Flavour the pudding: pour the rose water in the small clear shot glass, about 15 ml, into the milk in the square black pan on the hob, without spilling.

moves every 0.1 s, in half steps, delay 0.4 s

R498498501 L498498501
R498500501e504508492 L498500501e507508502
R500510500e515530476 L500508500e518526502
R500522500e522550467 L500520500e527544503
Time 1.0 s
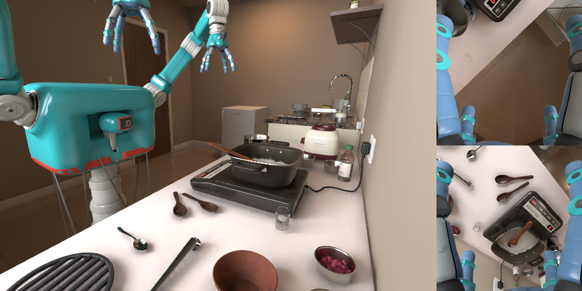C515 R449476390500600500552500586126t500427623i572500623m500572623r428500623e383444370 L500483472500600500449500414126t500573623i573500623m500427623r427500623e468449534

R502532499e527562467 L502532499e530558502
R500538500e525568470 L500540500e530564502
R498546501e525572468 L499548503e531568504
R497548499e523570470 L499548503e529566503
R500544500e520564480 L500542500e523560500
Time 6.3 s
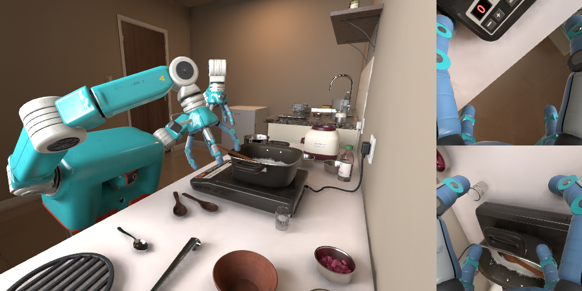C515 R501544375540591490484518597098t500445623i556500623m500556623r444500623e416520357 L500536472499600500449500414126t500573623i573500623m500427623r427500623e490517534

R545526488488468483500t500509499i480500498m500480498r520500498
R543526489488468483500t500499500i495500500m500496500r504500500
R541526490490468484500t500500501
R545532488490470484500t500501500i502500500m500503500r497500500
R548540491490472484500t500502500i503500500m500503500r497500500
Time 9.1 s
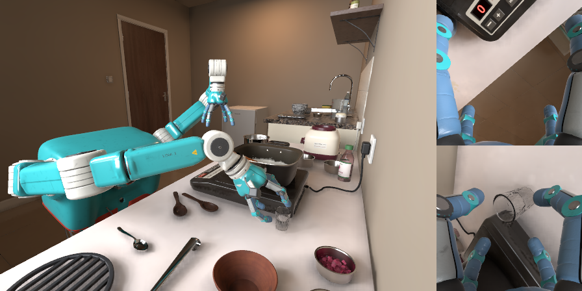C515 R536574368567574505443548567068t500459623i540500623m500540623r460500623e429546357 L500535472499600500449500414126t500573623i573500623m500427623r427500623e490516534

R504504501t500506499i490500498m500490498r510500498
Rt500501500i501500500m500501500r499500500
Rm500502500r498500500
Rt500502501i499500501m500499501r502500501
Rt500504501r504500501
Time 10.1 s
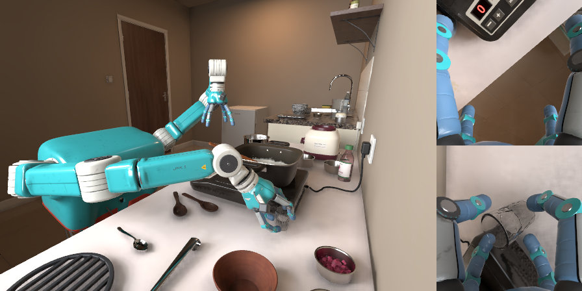C515 R541582368567574505443548567049t500468623i531500623m500531623r469500623e433551362 L500536472499600500449500414126t500573623i573500623m500427623r427500623e490516534

Ri495500500m500496500
Rt500503499i498500499m500498499r504500498
Rt500509498i492500497m500492497r511500497
Rt500512497i487500495m500487495r516500495
Rt500511496i485500494m500485494r516500494
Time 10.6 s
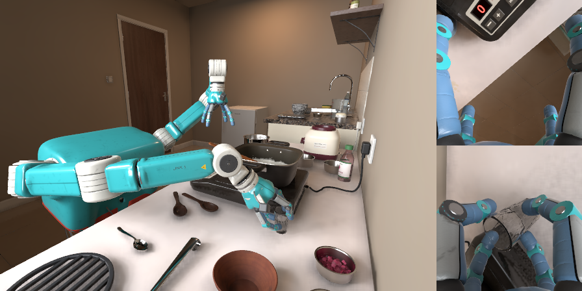C515 R541582368567574505443548567040t500473623i526500623m500526623r473500624e433551362 L500536472499600500449500414126t500573623i573500623m500427623r427500623e490516534

Rt500505498i490500496m500490496r509500497
Rt500504499r508500498
hold
Ri490501496m501491496r508501497
hold
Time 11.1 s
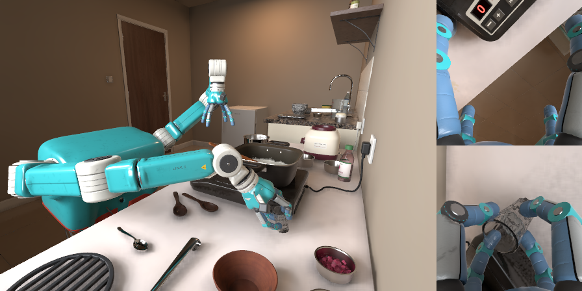C515 R541582368567574505443548567033t500477622i523500623m500524622r477500622e433551362 L500536472499600500449500414126t500573623i573500623m500427623r427500623e490516534

hold
Ri491501496m501491497r508501497
Ri491501496m501491497r508501497
Ri491502496m502491497r508502497
Ri490502496m502491496r508502497
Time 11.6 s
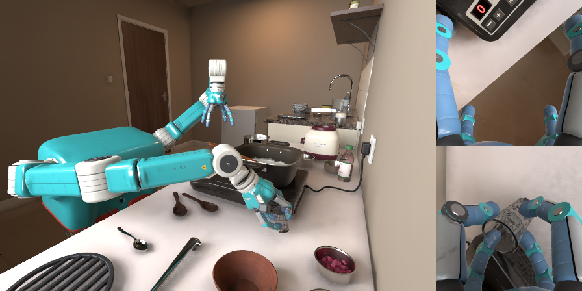C515 R541582368567574505443548567033t500477622i523500623m500523622r477500622e433551362 L500536472499600500449500414126t500573623i573500623m500427623r427500623e490516534

Ri490502496m502491496r508502497
Ri490502496m502491496r508502497
Ri490502496m502491497r508502497
Ri490502496m502491497r508502497
Ri490502496m502491497r508502497
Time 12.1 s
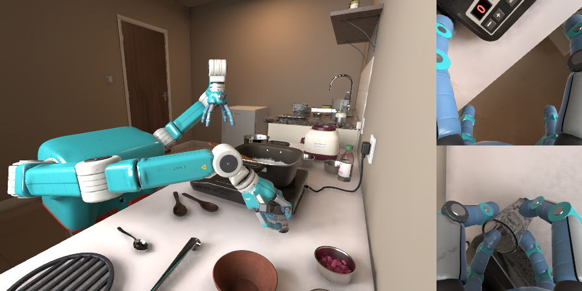C515 R541582368567574505443548567033t500477622i523500622m500524622r477500622e433551362 L500536472499600500449500414126t500573623i573500623m500427623r427500623e490516534

Ri490502496m502490496r508502497
Ri490502496m502490496r508502497
Ri490503496m503490496r507503497
Ri490503496m503490496r507503497
Ri490503496m503490496r507503497
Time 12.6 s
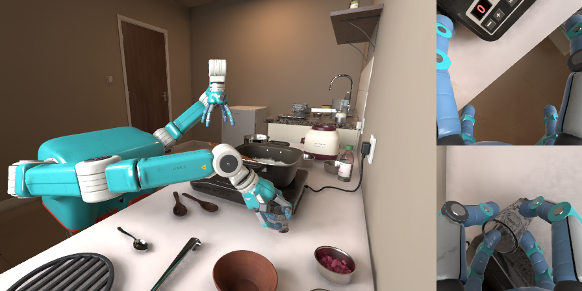C515 R541582368567574505443548567033t500477622i523500622m500524622r477500622e433551362 L500536472499600500449500414126t500573623i573500623m500427623r427500623e490516534

Ri490503496m503490496r507503498
Ri489503496m503490496r507503498
Ri489503496m503490496r507503498
Ri489503496m503490497r507503498
Ri490503496m503490497r507503498
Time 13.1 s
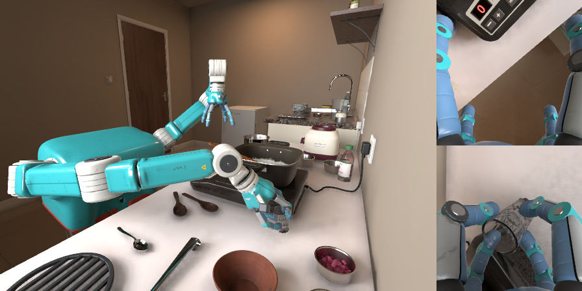C515 R541582368567574505443548567033t500477622i523500622m500524622r477500622e433551362 L500536472499600500449500414126t500573623i573500623m500427623r427500623e490516534

Ri490503496m503490497r507503498
Ri490503496m503490496r507503498
Ri489503496m503489496r507503498
Ri489503496m503489496r507503498
Ri489503496m503489496r507504498
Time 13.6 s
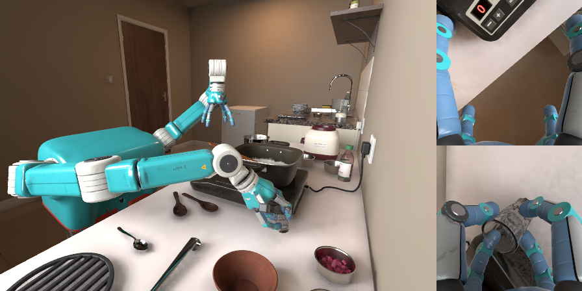C515 R541582368567574505443548567033t500477622i523500622m500524622r477500622e433551362 L500536472499600500449500414126t500573623i573500623m500427623r427500623e490516534

Ri489504496m503489496r507504498
Rt500504499i489504496m503489496r507504498
Ri489504496m504489496r507504498
Ri489504495m504489495r507504497
Ri489504496m504489496r507504497
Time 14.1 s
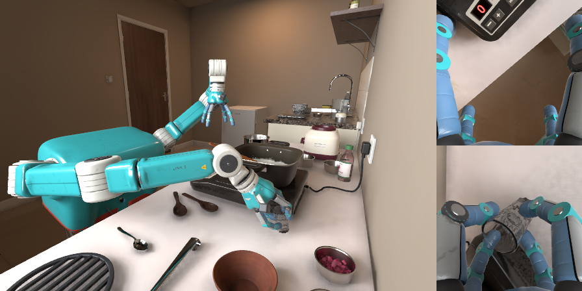C515 R541582368567574505443548567033t500477622i523500622m500523622r477500623e433551362 L500536472499600500449500414126t500573623i573500623m500427623r427500623e490516534

Ri489504496m504489496r507504497
Ri489503496m504490496r507504497
Ri489503496m504490496r507504498
Ri489503496m504489496r507504498
Ri489503496m504489496r507504498
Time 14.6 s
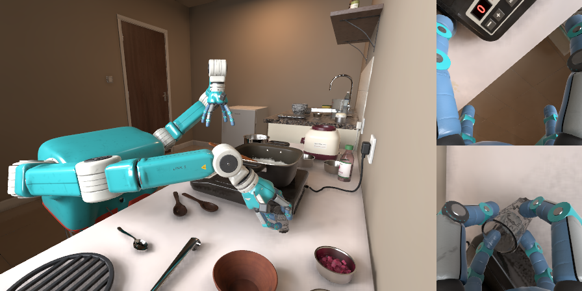C515 R541582368567574505443548567033t500477623i523500622m500523622r477500622e433551362 L500536472499600500449500414126t500573623i573500623m500427623r427500623e490516534

Ri489503496m504489496r507504498
Ri489503496m504490496r507504498
Ri489503496m504490496r507504498
Ri490503496m504490496r507504497
Rt500504498i490503496m504490496r507504497
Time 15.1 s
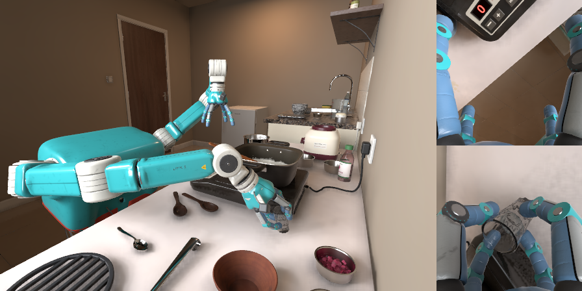C515 R541582368567574505443548567033t500477623i523500622m500523622r477500622e433551362 L500536472499600500449500414126t500573623i573500623m500427623r427500623e490516534

Ri490503496m504490496r507504497
R498488501i489503496m504489496r507504498
R496476499i489503496m504489496r507504498
R490458497497500499500i489503496m504489496r507504498
R485436493495500498500i489503496m504489496r507504498
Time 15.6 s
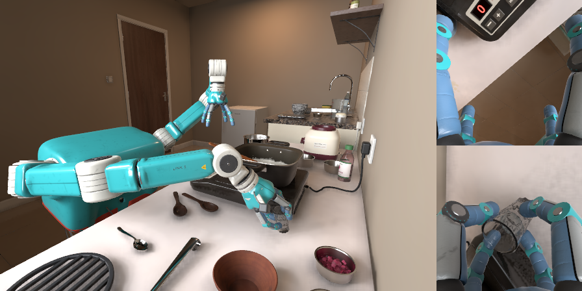C515 R541582368567574505443548567033t500477623i523500622m500523622r477500622e433551362 L500536472499600500449500414126t500573623i573500623m500427623r427500623e490516534

R481418490492498496500t500505498i488504495m504488495r509504497
R477408489490494497500t500506497i487504494m504487494r510504496
R475404494488490496500t500507497i485504493m504485493r512504495
R474400499483486493500i485504493m504485493r511504495e478450497
R474404511480480492500i486504494m504485494r511504496e479450501
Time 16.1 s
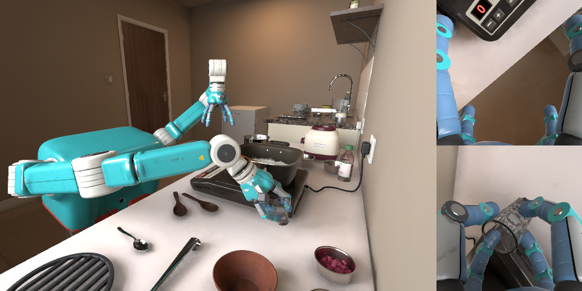C515 R540574367568573503443550566033t500477622i523500623m500523622r477500622e432547362 L500536472499600500449500414126t500573623i573500623m500427623r427500623e490516534

R476408528478478491500i487504495m504487494r511504496
R484424550478476491500i487504494m504487494r510505496
R492442573480476490500i487504494m504486494r510505496
R500466589480476490500i486504494m504486494r510505496
R508482595482478492500i486504494m505486494r510505496
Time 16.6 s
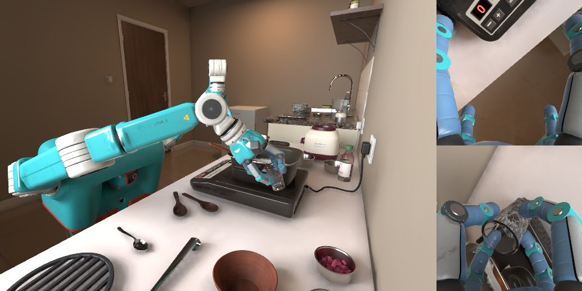C515 R533549366571570502440561552032t500478622i523500622m500523622r477500622e427534361 L500536472499600500449500414126t500573623i573500623m500427623r427500623e490517534

R513496595487482494500i486504494m505486494r510505496
R515502596490488495500i486505494m505486494r510505496e517496553
R514504586490492495500i486505494m505486494r510505496e514496552
R512504568492496496500t501506498i486505494m505486494r510505496e510500545
R506502540i486505494m505486494r510505496
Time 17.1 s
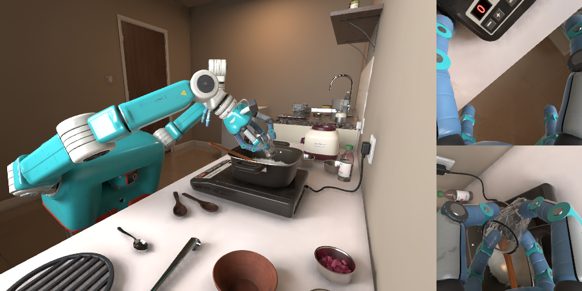C515 R533536386576564505437573525032t500478622i523500622m500523622r477500622e427528367 L500536472499600500449500414126t500573623i573500623m500427623r427500623e490517534

R502500516499500498500i486505494m505486494r510505496
R499496504i486505494m505486494r510505497
Rt501506498i486505494m505486494r510505497
Ri486505494m505486494r510505496
Rt501506498i486505494m505486494r510505496
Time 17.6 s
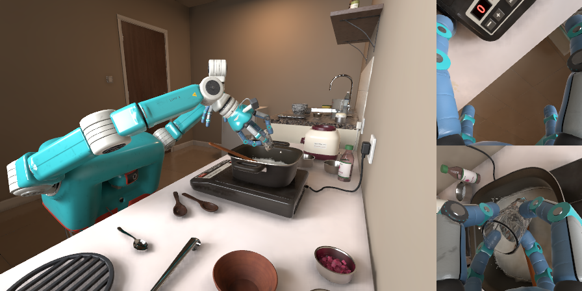C515 R536538406578562506438577515032t500477622i523500622m500523622r477500622e430528379 L501536472499600500449500414126t500573623i573500623m500427623r427500623e490517534

Ri486505494m505486494r510505496
Ri486505494m505486494r510505496
Ri486505494m505486494r510505496
Ri486505494m505486494r510505496
Ri486505494m505486494r510505496
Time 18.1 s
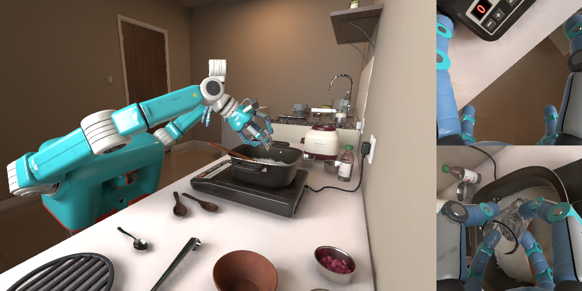C515 R536538406578562506438577515032t500477622i523500622m500523622r477500622e430528379 L500536472499600500449500414126t500573623i573500623m500427623r427500623e490516534

Ri486505494m505486494r510505496
Ri486505494m505486494r510505496
Ri486505494m505486494r510505496
R498496501497500499500i486505494m505486494r510505496
R498498501490500495500i486505494m505486494r510505496
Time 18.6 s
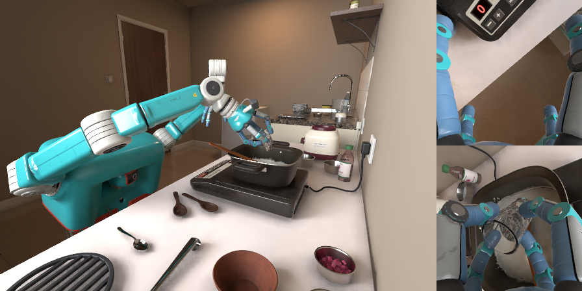C515 R536538406578562506438577515032t500477622i523500622m500523622r477500622e430528379 L500536472499600500449500414126t500573623i573500623m500427623r427500623e490516534

R498498501481500490500i486505494m505486494r510505496
R500498500475498483500i486505494m505486494r510505496
R503496501472496480500i486505494m505486494r510505496
R506498504470492481500i486505494m505486494r510505496
R508498504472488480500i486505494m505486494r510505496
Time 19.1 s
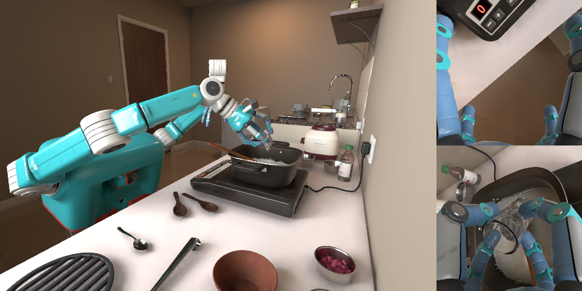C515 R536538406579561504439578512032t500477622i523500622m500523622r477500622e430528379 L500536472499600500449500414126t500573623i573500623m500427623r427500623e490516534

R508498504474486480500i486505494m505486494r510505496
R506498504476486479500i486505494m505486494r510505496
R505496507477486476500i486505494m505486494r510505496
R505494507480484473500i486505494m505486494r510505496e495500480
R506492504484482472500i486505494m505486494r510505496e493504475
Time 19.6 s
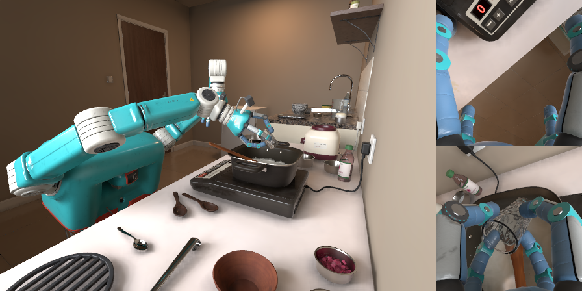C515 R538538406589546495454588488032t500477622i523500622m500523622r477500622e428526375 L500536472499600500449499414126t500573623i573500623m500427623r427500623e490516534

R504492505484482472500i486505494m505486494r510505496
R502494506484482474500i486505494m505486494r510505496
R502494506485482471500i486505494m505486494r510505496
R499492504485484469500i486505494m505486494r510505496
R495490504483486470500i486505494m505486494r510505496
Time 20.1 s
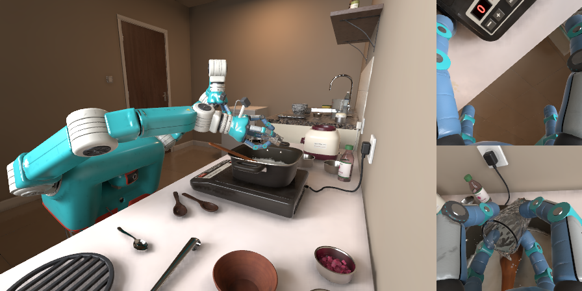C515 R540537408597524501478591464032t500477622i523500622m500523622r477500622e427527369 L500536472499600500449499414126t500573623i573500623m500427623r427500623e490516534

R495486504481488471500i486505494m505486494r510505496
R495482504483488470500i486505494m505486494r510505496
R493480505482492468500i486505494m505486494r510505496
R492480503485496469500i487504495m505487495r509505497
R494484502487500475500t500503499i490503496m504490496r506504498
